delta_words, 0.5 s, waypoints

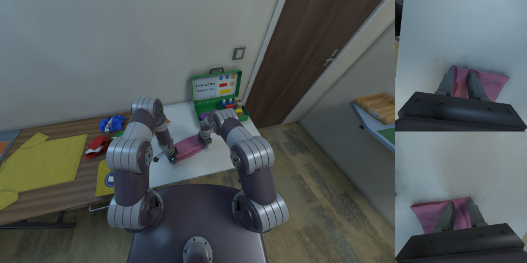R 47 820 468, 0 100 0, 48 0 -88, 34. L -166 820 355, 0 100 1, -48 0 88, 34. Base. Head 0 54. Camera 838, 0 81 58, 100 0 0

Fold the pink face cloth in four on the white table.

R left 2 up 35 near 2 cw 4 open 11 L up 35 away 5 cw 4 open 12 B500500500 E500500
